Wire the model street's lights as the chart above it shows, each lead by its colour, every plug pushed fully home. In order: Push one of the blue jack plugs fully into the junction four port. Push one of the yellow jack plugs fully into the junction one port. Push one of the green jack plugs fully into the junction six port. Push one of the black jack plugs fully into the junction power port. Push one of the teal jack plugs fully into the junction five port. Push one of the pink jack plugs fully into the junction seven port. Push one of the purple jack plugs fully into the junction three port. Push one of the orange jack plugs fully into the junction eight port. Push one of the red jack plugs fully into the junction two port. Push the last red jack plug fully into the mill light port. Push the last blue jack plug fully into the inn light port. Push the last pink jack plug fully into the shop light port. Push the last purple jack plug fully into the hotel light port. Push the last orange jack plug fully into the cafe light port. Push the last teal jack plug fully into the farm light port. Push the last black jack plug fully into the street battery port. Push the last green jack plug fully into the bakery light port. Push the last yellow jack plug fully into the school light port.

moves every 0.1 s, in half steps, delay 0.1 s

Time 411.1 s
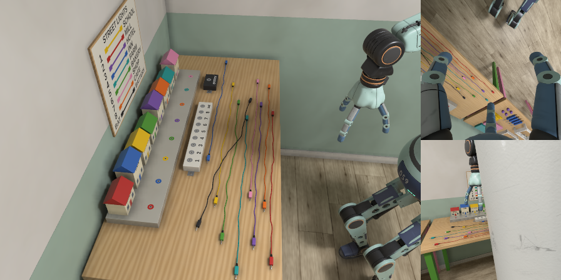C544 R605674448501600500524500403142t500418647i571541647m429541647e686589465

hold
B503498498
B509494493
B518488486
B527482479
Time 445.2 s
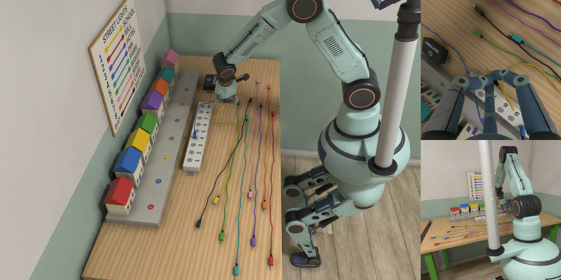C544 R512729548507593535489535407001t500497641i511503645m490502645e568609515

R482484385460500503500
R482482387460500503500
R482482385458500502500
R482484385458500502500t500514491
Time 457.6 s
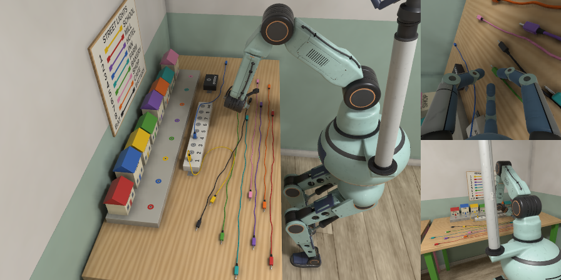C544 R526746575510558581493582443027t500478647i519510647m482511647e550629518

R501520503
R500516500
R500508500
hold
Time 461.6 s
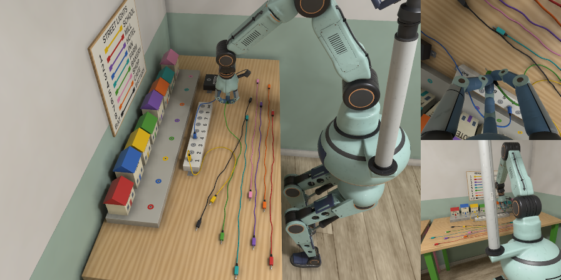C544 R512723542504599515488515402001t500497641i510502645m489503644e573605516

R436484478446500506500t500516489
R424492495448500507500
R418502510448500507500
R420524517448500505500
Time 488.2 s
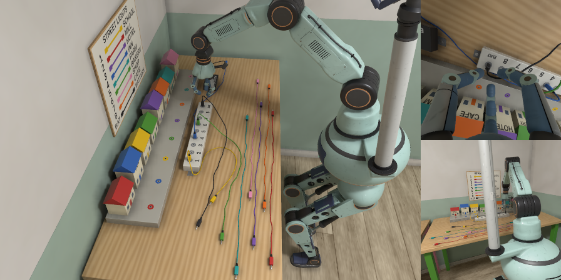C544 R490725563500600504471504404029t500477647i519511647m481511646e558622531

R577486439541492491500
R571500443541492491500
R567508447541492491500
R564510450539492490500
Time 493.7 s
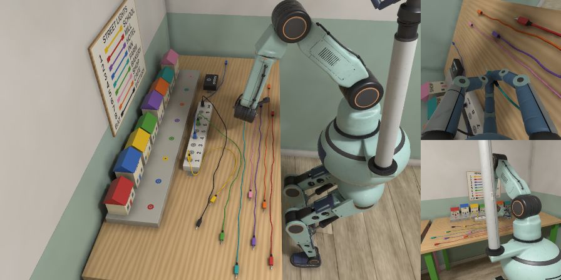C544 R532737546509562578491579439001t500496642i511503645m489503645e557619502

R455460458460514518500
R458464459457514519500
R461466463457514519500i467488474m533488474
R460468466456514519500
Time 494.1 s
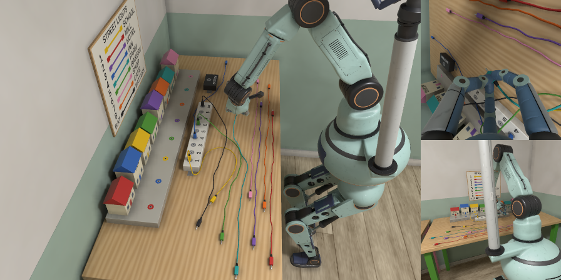C544 R523730536506583556474555421001t500497642i511503645m489503645e568608505

R461472469456514519500
R459474473456516519500t500514491
R456476475456516519500
R455478479457514519500
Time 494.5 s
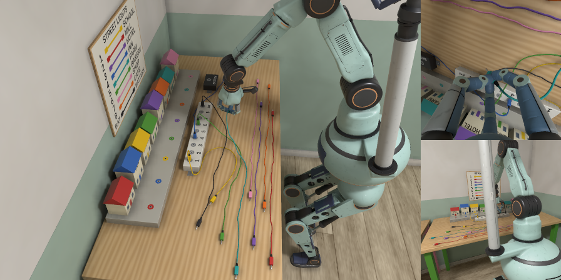C544 R514724528498597525459522412001t500497642i511503645m489503645e576602509

R456482486460512518500t500513492i467489474
R454486490461512516500
R450492497461514516500
R447496502461514516500t500512493i468489476m532489476
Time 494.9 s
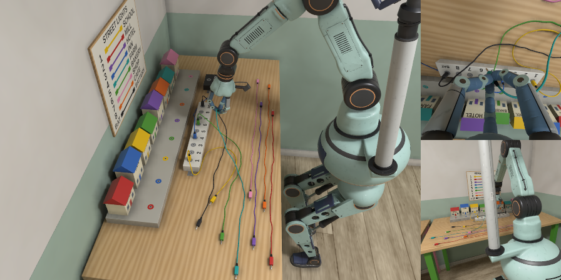C544 R503720524486599497449490414001t500497642i510503645m489503645e578602513

R442500509458514517500
R441510512458514517500t500511493i469490477m531490477
R443532513458514517500t500510494m530490478
R452550513463512517500t500509494i470491478
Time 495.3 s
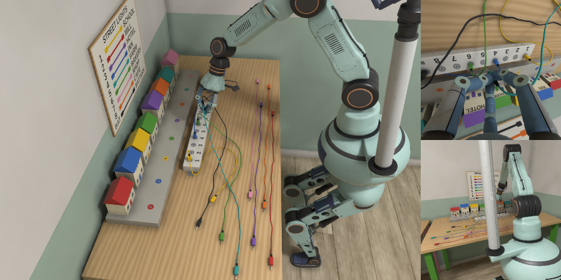C544 R490721525472591470443459428001t500497643i511503645m489504645e572607520

R470554509478508512500t500508495i471492479m529491479
R490550504i471492480m528491480
R494538498497500501500t500507495
R491524496t500513491i474488481m526487481
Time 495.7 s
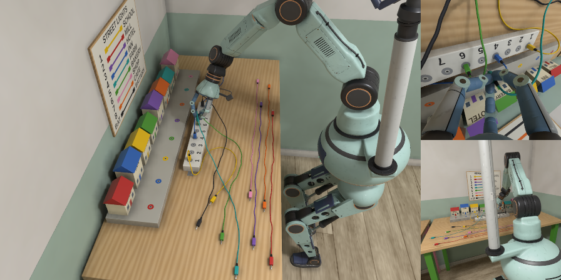C544 R483731526464584460444446437001t500496643i511503645m489504645e563616527

R490512498
R494506500t500514491i472487480m527487480
Rt500515490i472487479m528487479
hold
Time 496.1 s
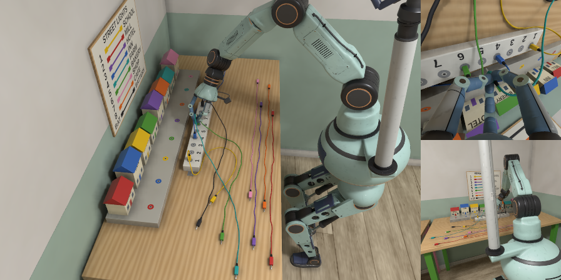C544 R482733526464584459444446438001t500497642i511503645m489503645e560619527

hold
R504510500499502502500
R509520499t500514491i473488480m527487480
R507522499
R503518499
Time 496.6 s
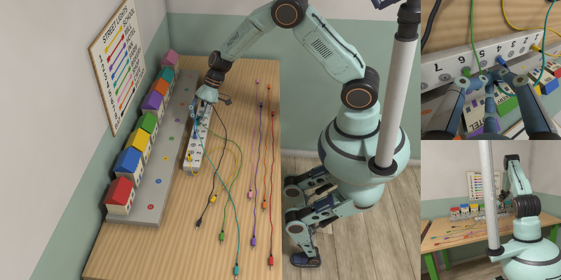C544 R483736526463584459444445438001t500497642i511503645m489503645e560619528

R498514499
R496510498
R496508498
R496506500
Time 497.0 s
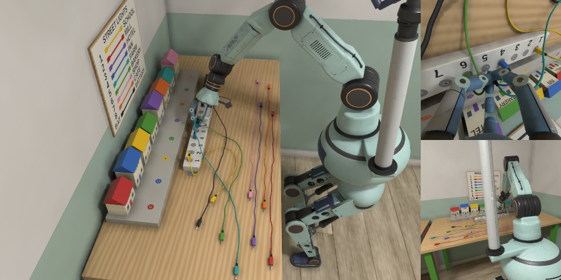C544 R483739526463584459444445438001t500497642i511503645m489503645e558621528

R496504500
R498506499t500513491i473488481m527488481
R500508500
R502510501
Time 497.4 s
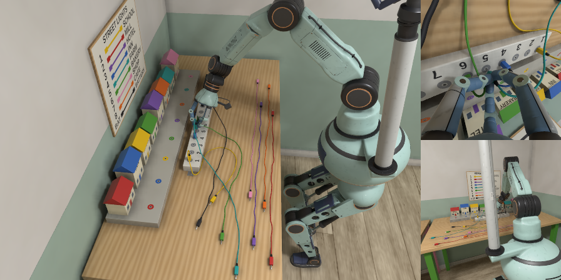C544 R482740525463584459444445438001t500497642i511503645m489503645e558622528

R502512501
R500512500
R500512500t500513491i472487480m527487480
hold
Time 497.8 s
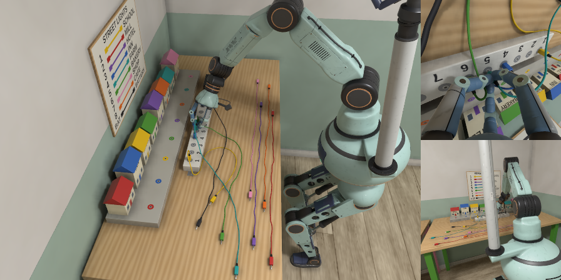C544 R482741526463583459444445438001t500497642i511503645m489504645e557623529

R500508500
hold
hold
R501504498504500495500t500513491i472487479
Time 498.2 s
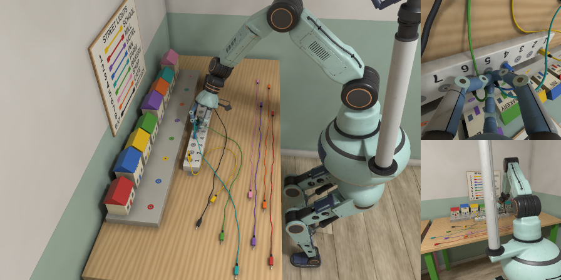C544 R482742526463583459444445438001t500497642i511503645m489504645e557623529

R499502497511500489500t500507495i479491486m521491486
R498500495521500481500t500494501i494499496m506499496
R497500492528500473500t500485504i504506501m496505501
R495500491534500469500t500484505i506507502m494506502
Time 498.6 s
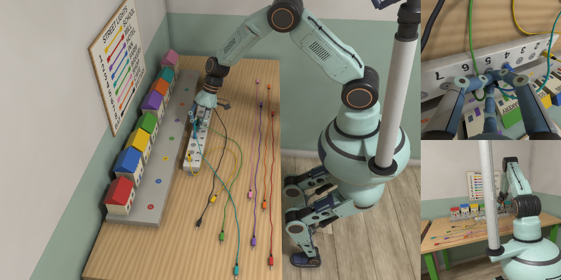C544 R482742526470589466440455434003t500495642i511503645m489504645e557622526

R492498493537500468500t500486504i506507502m495506502
R491496490534500471500t500491502m496505501
R491498490530500475500t500498500i501501500m499502500
R493498495519502484500t500502500m501500500
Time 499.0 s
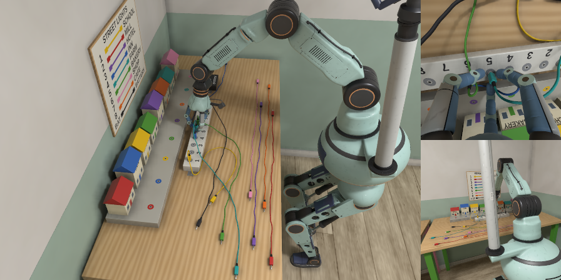C544 R482742524492599490434487426025t500478647i517510647m483510647e553624518

R497500497510502491500t500504500i499499500m501499500
Rt500503500
Rt500502499
hold
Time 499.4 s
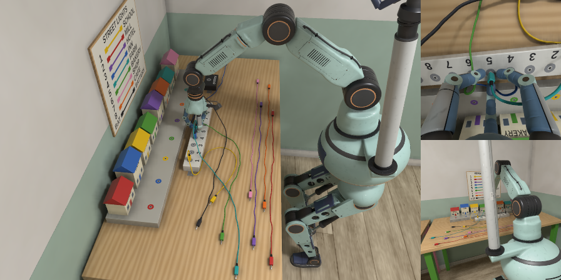C544 R481741524500600500432500426023t500481647i517510647m483510647e551627515

hold
R499480502500498500500t500505500i495497500m504497500
R498464504t500504501
R499474502t500504501i495497500m505497500
Rt500505500i495497500m505498500
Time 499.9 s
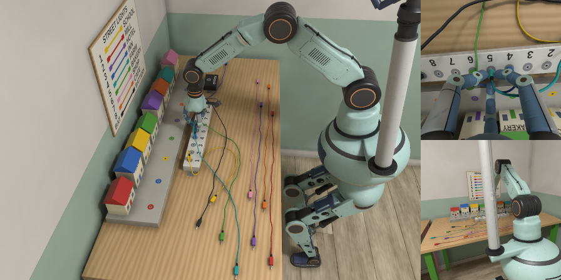C544 R481737524500600500433500426015t500485647i513508647m486508647e552625515

Rt500502499i498499499m502500499
Rt500508496i490494494m510495494
R500502500t500501499i498499499m501500499
R500506500t500506497i491495495m508495496
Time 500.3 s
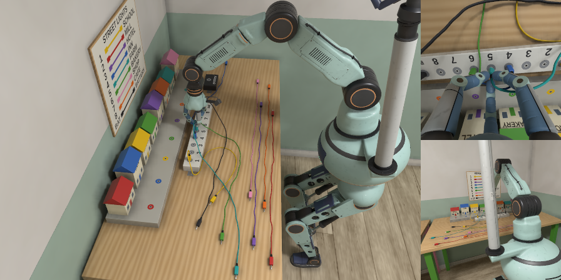C544 R481736524500600500433500426004t500490646i508505646m491505645e552625515

R500510500t500503499i494497497m506497498
R500514500t500504498i493496496m507497497
R500518500t500505498i492496496m508497496
R503520499t500506498m509496496
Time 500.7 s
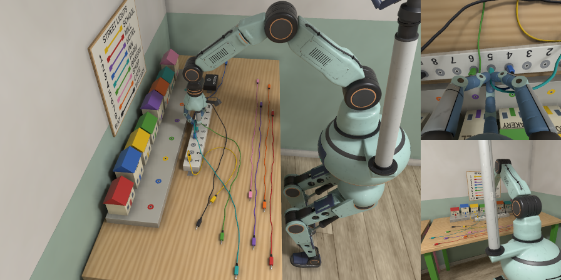C544 R481737524499600500433499426001t500491645i507503645m492504645e552625515

R503522499501500498500t500507497i490495495m510496495
R503524499i489494494m511495494
R503518499t500508496i488493493m512494494
R504518502i487493493m513493493
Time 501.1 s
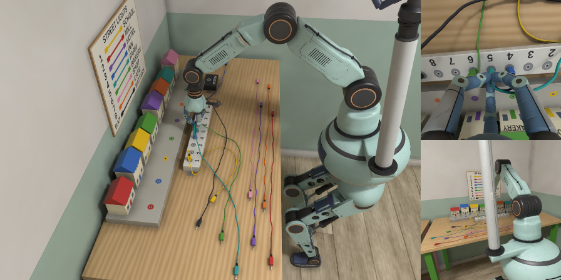C544 R481739524499600500433500426001t500492645i507504645m492504645e551626515

R501520503t500509495i486492492m514493492
Rt500510495i485492491
R499518502t500511494i484491490m515492491
Ri483491489m516491490
Rt500512493i482490488m517491489
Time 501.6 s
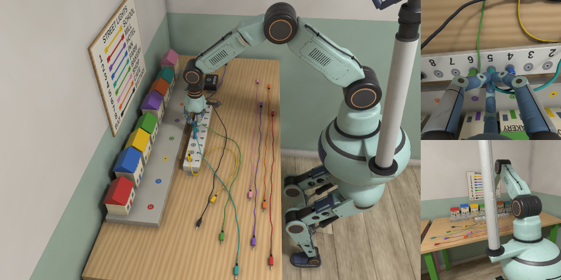C544 R481739524499600500433500426001t500492645i507504645m492504644e551626515

Rt500513493m518490489
R500518500t500514492i481489487m519490488
Ri480488486m520489487
hold
R502508501t500508495i487493491m513493492
R502500501t500496500i501501499m500501499
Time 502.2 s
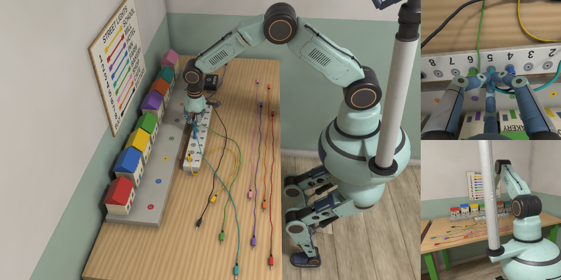C544 R481739524500600500433500426000t500492645i507504645m492504644e551626515

R502498501t500487502i511507502m490506502
R502496501t500486502i513508502m488508502
Rm489507503
Rt500494501i505503501m495503501
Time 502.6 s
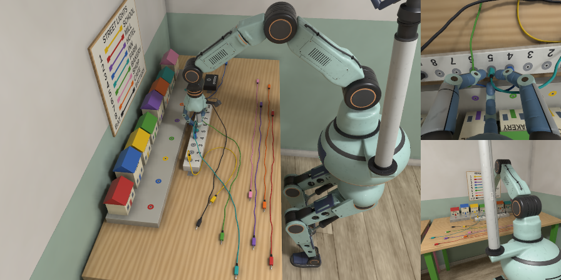C544 R481738524500600500433500426023t500480646i517510646m483509646e552626515

Rm499501500
hold
hold
R500482500
R502462496t500501500
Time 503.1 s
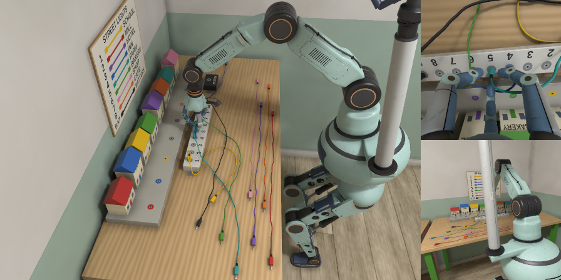C544 R481738524500600500433500426030t500476647i520511647m481511646e552626515

R512440487499504497500
R523430475498512495500
R533444462495526487500t500501500
R539468458491538481500
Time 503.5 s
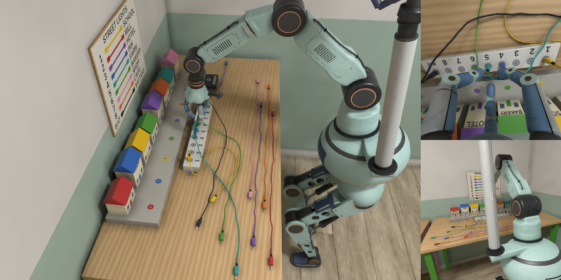C544 R484724520503600499428501430029t500477647i520511647m481511646e557619513

R539488458488544478500
R539498458488544476500
R538502459488544476500
R535504462488544476500
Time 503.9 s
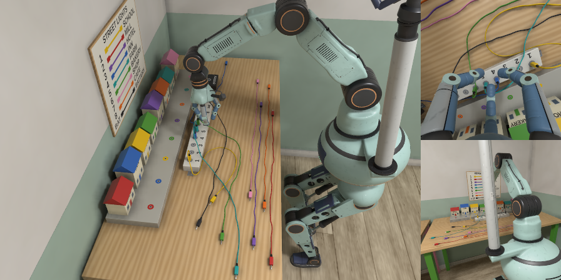C544 R493722511517598488410510457029t500478647i520511647m481511646e558617512

R533506466488544478500
R533504468489544478500
R533504468489544478500
R531504467488544478500
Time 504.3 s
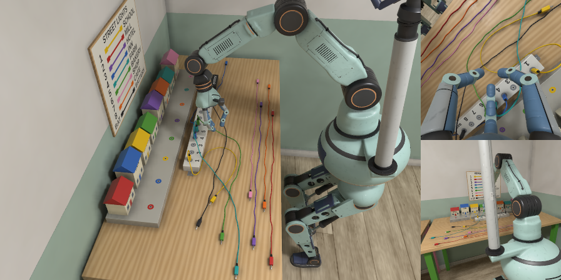C544 R501722502526593473404524488029t500478647i520511647m481511646e558618512

R530504469488544478500
R532504470489544478500
R531504472489544478500
R529504471488544478500
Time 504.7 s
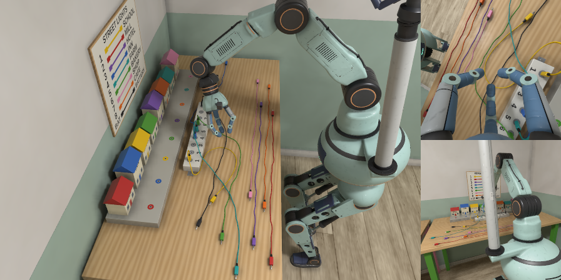C544 R508723495529585456410540518029t500478647i520511647m481511646e559617513

R530504469488544478500
R532504470489542478500
R534504469489544478500
R533502468489544478500
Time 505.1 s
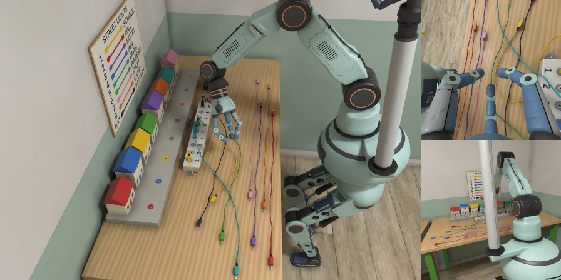C544 R515723487525576440429556542029t500478647i520511647m481511646e561615515

R533504468489544478500
R535504467489544478500
R538506466489544478500
R539508464489544478500
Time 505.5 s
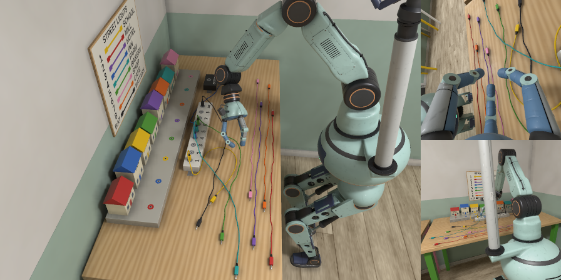C544 R523724479514568428457570557029t500478647i520511647m481511646e564612515

R537512463489544480500
R539520462489544480500
R537536463489544478500
R532548470489540478500
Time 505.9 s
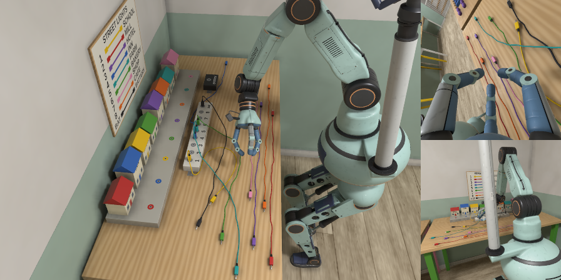C544 R531728471498560420489579560029t500478647i520511647m481511646e567610515

R520552482493528486500
R509550493496514494500
R506536492499506497500
R503520488
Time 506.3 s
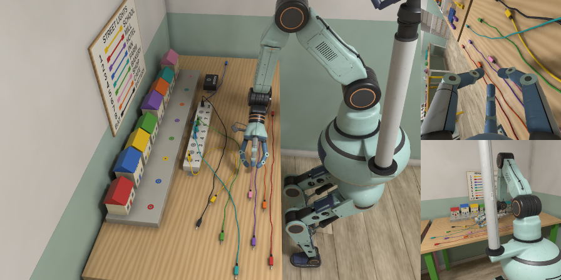C544 R534738467489557418508582556029t500478647i520511647m481511646e559617515

R504510491
R502506494
hold
hold
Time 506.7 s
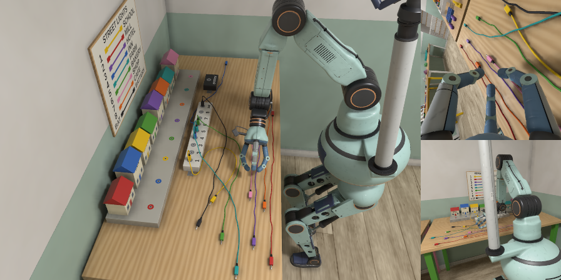C544 R535741465489557419508582557029t500478647i520511647m481511646e557619514

hold
R493512469500498500500t500506500i496497500m503498501
R488526441500496500500
R486532429500496500500t500506500i495497500m504498500
R486530434500496500500t500502499i498499499m502499499
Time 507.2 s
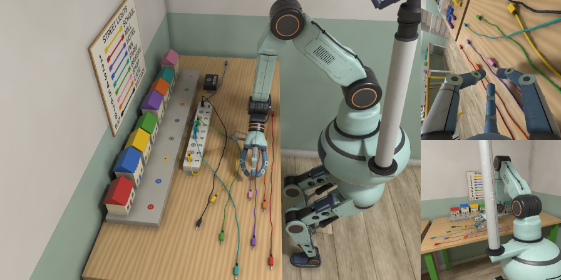C544 R533743459490557419507582557023t500482647i517510647m482510647e554622510

R491526459t500507497i492496496m509495496
R498524484t500501500i498499500m503498500
R499520497t500504499i495497498m505497498
R500514500t500508496i490494494m510494494
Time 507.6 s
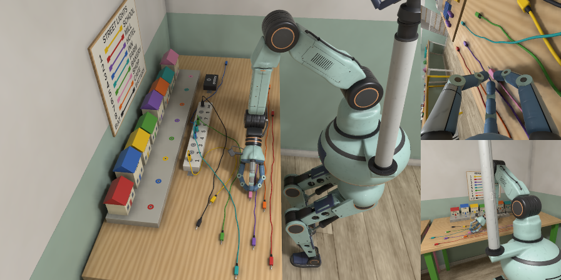C544 R531750449492557418506582557010t500488645i511507645m489507645e550628504

R500508500t500498501i502501501m498501501
hold
Ri506505504m494504504
Ri503502502m495504503
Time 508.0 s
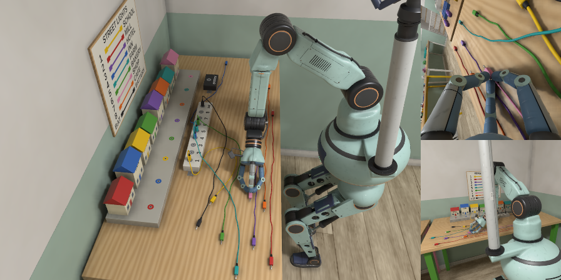C544 R531752449492557418506582557008t500487646i511506645m490505645e548629503

Rt500493500i506504501m490507503
R503500499i507505501m489508502
R503500497i507505501m489508502
R502500494i506505501m491508501
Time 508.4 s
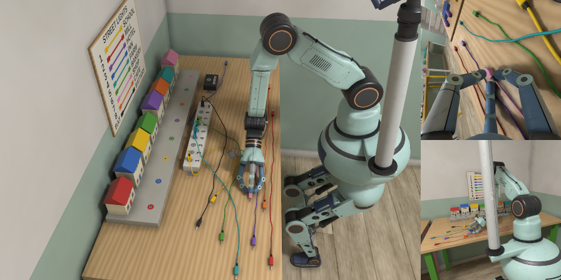C544 R531751449492557418506582557020t500481647i515508646m485507646e548629503

R499500491
R499502487i504504501m494507502
R500502485
hold
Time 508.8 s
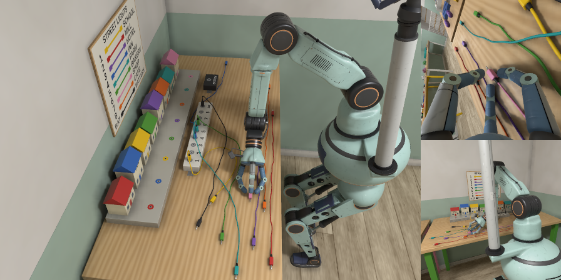C544 R531751448492557419506582557028t500479647i520511646m480511646e549629502

R500504494i501502501m497505502
Ri500502501m498505502
hold
Rt500505500i497500501m503501501
